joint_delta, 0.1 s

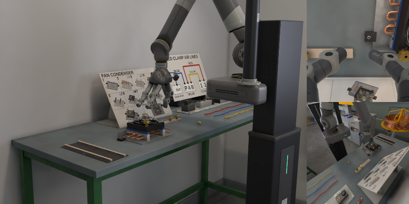R joints -34 20 -5 131 -4 34 -77, 401 195 126, 0 1 -100, -6 100 1, 35, tips 0 -30 176, 30 122 159, 0 28 178, -30 122 159. Torso joints 849. Base. Camera -866 1416 466, 72 -67 -18, -68 -73 0

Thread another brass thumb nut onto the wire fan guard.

R613526530494481474284499t500500500i500503497m500500500r500503497 B500500500
